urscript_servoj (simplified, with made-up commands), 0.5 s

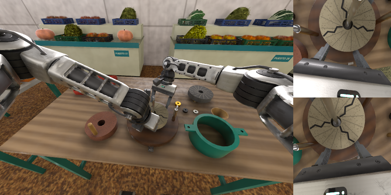R joints 86 13 -94 59 -70 88 -110, 496 -38 66, -29 19 -94, 43 90 5, 74. L joints 103 21 -112 124 -111 68 83, 366 22 68, 33 -10 -94, -42 -91 -5, 74. Torso joints 377. Base. Head 3 41. Camera 124 6 438, 75 5 -66, 6 -100 0
right: servoj([1.5069, 0.2292, -1.6350, 1.0281, -1.2302, 1.5426, -1.9277])
right: rq_move(82)
left: servoj([1.7930, 0.3684, -1.9499, 2.1705, -1.9405, 1.1927, 1.4554])
left: rq_move(83)
set_torso([0.377])
set_base([0.000, 0.000, 0.0000])
set_head([0.0609, 0.7189])

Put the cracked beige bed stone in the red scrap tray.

right: servoj([1.6150, 0.2333, -1.5845, 1.0666, -1.1330, 1.6642, -1.8695])
right: rq_move(83)
left: servoj([1.9375, 0.4011, -1.8248, 2.1563, -1.7562, 1.2470, 1.3716])
left: rq_move(84)
set_base([0.000, 0.000, -0.0001])
